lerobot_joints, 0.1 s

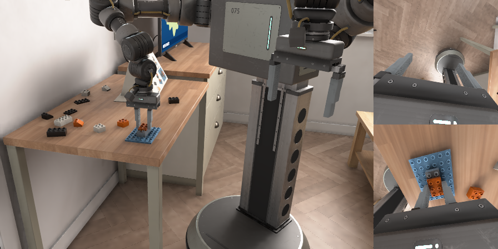R joints 95 33 -121 127 -65 -14 -35, 393 -236 38, 1 0 -100, 58 -82 1, 31. L joints -37 136 44 114 -72 30 150, 459 371 307, 0 0 -100, 0 -100 0, 110. Torso joints 679. Base. Camera 1037 659 516, -64 -66 -40, -73 69 2
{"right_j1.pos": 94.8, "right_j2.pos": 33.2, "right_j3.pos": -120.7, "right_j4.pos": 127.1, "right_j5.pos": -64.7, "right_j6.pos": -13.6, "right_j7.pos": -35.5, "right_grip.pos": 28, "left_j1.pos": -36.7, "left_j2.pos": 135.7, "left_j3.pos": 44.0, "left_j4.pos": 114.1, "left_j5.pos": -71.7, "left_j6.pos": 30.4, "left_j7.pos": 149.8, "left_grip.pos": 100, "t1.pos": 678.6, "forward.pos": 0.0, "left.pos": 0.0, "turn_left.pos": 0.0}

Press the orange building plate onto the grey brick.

{"right_j1.pos": 94.6, "right_j2.pos": 33.5, "right_j3.pos": -120.7, "right_j4.pos": 126.7, "right_j5.pos": -64.5, "right_j6.pos": -13.2, "right_j7.pos": -36.1, "right_grip.pos": 42, "left_j1.pos": -36.7, "left_j2.pos": 135.7, "left_j3.pos": 44.0, "left_j4.pos": 114.1, "left_j5.pos": -71.6, "left_j6.pos": 30.4, "left_j7.pos": 149.8, "left_grip.pos": 100, "t1.pos": 678.7, "forward.pos": 0.0, "left.pos": 0.0, "turn_left.pos": 0.0}
